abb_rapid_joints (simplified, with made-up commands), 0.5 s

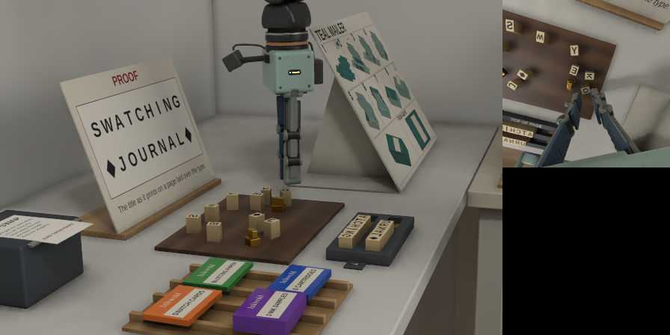R joints -15 36 -14 100 12 46 135, 533 39 64, -1 1 -100, 64 -77 -1, 22. Torso joints 317. Camera -37 1144 377, 49 -84 -24, -87 -49 -3
MoveAbsJ [-15.2,35.9,-14.5,99.8,12.2,46.5,135.3], v10, fine, tool0;
g_MoveTo 22.1;
Set_torso [316.9];

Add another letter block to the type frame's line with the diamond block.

MoveAbsJ [-14.9,37.4,-14.1,100.4,12.7,44.2,134.7], v40, fine, tool0;
